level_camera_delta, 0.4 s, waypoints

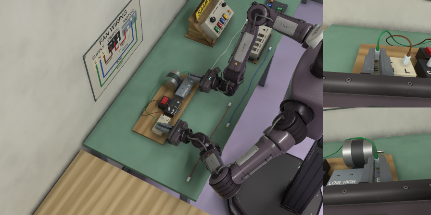R 107 1590 1254, -86 18 47, 48 0 88, 8. L -46 1603 978, -86 17 47, 48 0 88, 8. Base. Camera 1667, -2 83 56, 100 2 0

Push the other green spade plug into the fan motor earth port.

R500500500500500500492 L504526498494501496492 B500500500
